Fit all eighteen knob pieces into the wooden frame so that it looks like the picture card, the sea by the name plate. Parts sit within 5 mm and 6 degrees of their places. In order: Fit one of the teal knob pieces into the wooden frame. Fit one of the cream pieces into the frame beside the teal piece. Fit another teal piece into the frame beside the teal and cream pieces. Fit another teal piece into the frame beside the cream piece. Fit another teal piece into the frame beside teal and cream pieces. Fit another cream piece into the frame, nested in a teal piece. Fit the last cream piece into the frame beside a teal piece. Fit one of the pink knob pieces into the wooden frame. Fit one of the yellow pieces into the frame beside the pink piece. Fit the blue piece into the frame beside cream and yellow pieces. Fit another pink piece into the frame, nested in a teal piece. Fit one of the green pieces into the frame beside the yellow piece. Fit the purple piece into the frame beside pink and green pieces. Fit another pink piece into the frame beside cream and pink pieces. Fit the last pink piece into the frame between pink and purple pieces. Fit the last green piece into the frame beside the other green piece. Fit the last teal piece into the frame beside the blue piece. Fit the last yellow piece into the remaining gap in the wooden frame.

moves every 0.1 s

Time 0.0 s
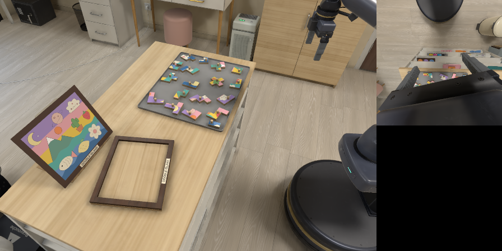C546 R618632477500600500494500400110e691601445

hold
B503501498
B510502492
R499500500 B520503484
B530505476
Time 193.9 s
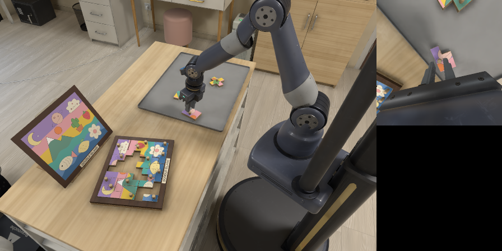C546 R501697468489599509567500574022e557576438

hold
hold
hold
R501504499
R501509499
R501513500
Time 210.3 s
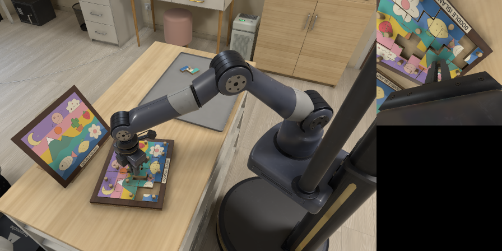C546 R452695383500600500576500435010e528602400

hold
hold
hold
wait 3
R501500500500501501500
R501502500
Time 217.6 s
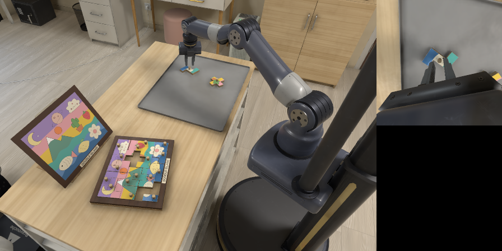C546 R500697555498599514600500510023e552616483

hold
hold
R500504500
R500509500500500499500
R500513500
R500513499
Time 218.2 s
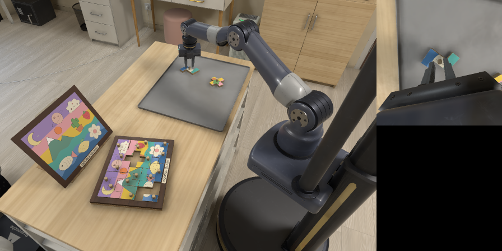C546 R500701555499599514600499510023e551619483

R500509499
R501504499
hold
R501499500
R500499500500500500477
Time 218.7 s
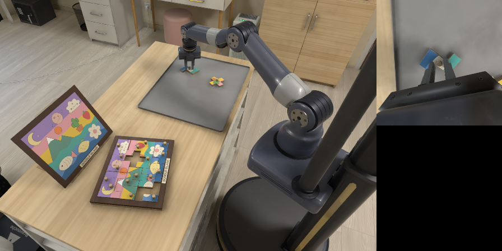C546 R500704555499599514600499510023e551620484

hold
hold
hold
hold
hold
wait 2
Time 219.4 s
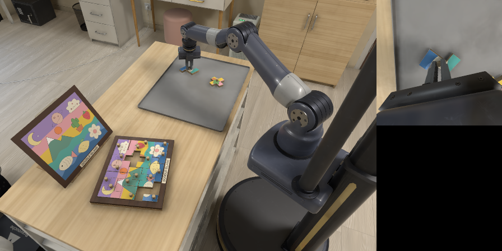C546 R500704555499599514600499510010e551620484

R501494499
R501489499
R501480498
R500473495500501500500
R498473486500505500500
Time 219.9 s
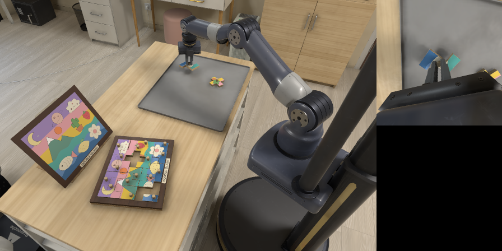C546 R500694553499599514600499508010e551616482

R495477475500509500500
R492485461500514500500
R490493451500518500500
R488498443500521500500
R487499439500522500500
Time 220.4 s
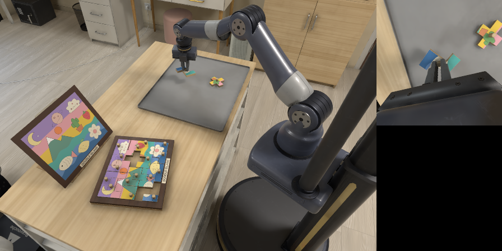C546 R495690528503599514597500476010e550599469

R488499440499522500500
R488499439499523500500
R488499439499523500500
R487499437499523500500
R488499439500522500500
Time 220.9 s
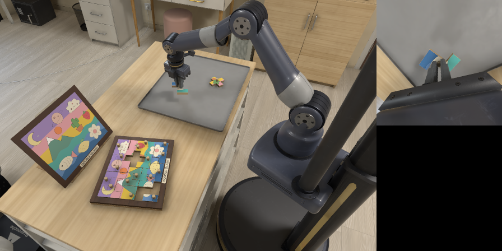C546 R488690494509599511578500438010e547590452

R487499439500523500500
R488499440499522500500
R488499440499522500500
R488499439499523500500
R487499440499523500500
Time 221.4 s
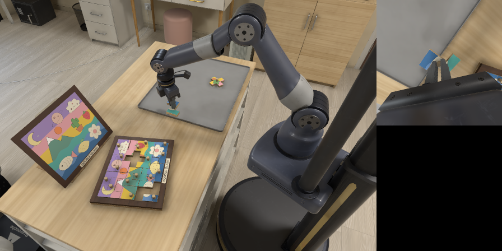C546 R482690461512599506545500411010e543586437

R488499440500522500500
R488499439500522500500
R488499439499523500500
R487499440499523500500
R487499440500523501500
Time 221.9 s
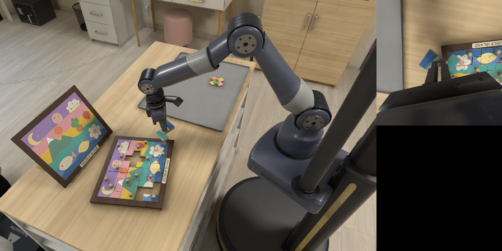C546 R475689427514599501504500400010e539587423

R487500438500523501500
R488500440499522500500
R488499439499523500500
R488499439499523500500
R488501441500522501500
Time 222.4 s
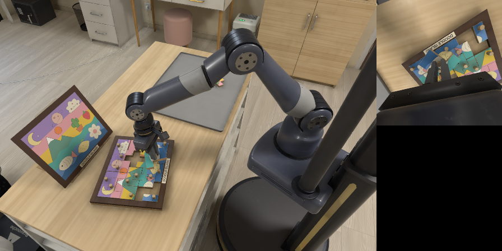C546 R469690393513599495462500408010e535591408

R488503443500521501500
R489506448499520500500
R491508458499516500500
R494508471500511501500
R497506484500507501500
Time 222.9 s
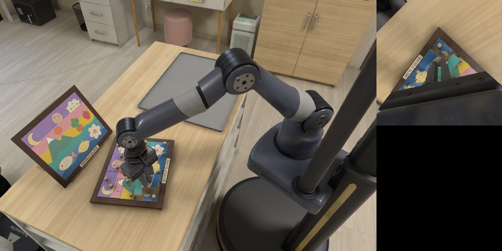C546 R464694369510599492436500423010e531598397

R500504493
R500501499
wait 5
R501499501
hold
R501499501
hold
hold
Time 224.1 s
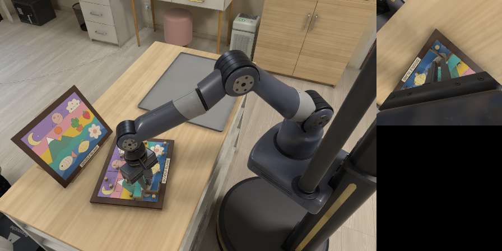C546 R464694369510599491435500424010e531599396

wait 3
R502501501500501500500
R502503501500502500500
R501504501500502501500
R501504501
R501504501
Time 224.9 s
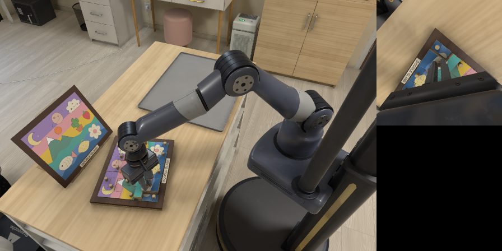C546 R464696369509599491434499425010e531599396

R501505500
R501504500
R501503500
R501503501
R501502501
